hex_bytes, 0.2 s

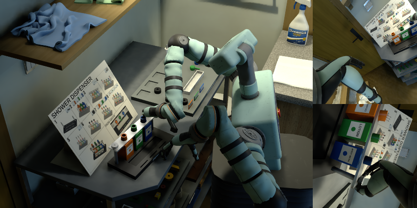R -48 1209 1501, 2 57 82, -100 -1 3, 13, tips 13 21 104, 15 57 105, 6 37 53. L 56 1014 1031, 0 100 0, 99 0 -15, 81, tips 13 10 103, 18 -89 104, 3 -90 105. Base. Camera 1329, -1 61 79, 100 2 0

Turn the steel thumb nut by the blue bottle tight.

800800800800800800C937FA7E9803800800800800800800800800800800800800000800800800800800800800800800800800800
